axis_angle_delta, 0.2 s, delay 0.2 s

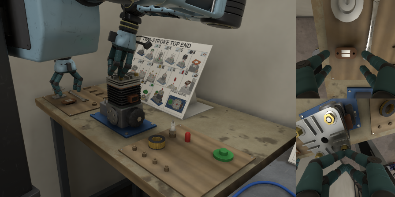R 317 27 198, -27 16 -95, -51 -86 0, 0, tips 16 -9 128, 19 5 128, -19 4 130, -19 -4 129. L 359 360 63, 0 0 -100, 98 -21 0, 64, tips 18 40 131, 19 -40 131, -19 -40 131, -19 40 131. Base. Camera -278 -561 412, 74 57 -34, 61 -79 0

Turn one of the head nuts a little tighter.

right position: 0.3 0.3 -0.3; rotation: 0.01 0.02 -1.00 10.1; thumb: 0.2 2.8 -1.9; index: 0.0 -3.9 -3.7; middle: 0.0 -4.2 -4.3; ring: 0.0 4.2 -4.3
left position: 0.1 0.0 0.0; gripper: 6.4; thumb: 0.0 0.0 0.0; index: 0.0 0.0 0.0; middle: 0.0 0.0 0.0; ring: 0.0 0.0 0.0
base: 0.0 0.0 0.0
